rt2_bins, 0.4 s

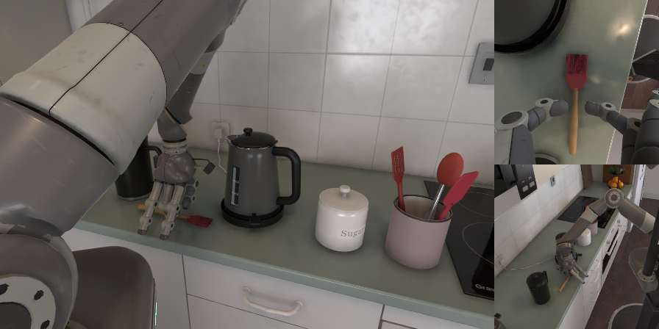R 199 572 26, -1 -1 -100, -54 -84 2, 26, tips 0 -26 158, 30 125 157, 0 23 160, -30 125 157. Camera 211 -179 479, 21 89 -40, 97 -23 -1

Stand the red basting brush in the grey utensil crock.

0 130 128 121 128 128 128 230 128 132 127 128 128 129 128 123 127 128 128 129
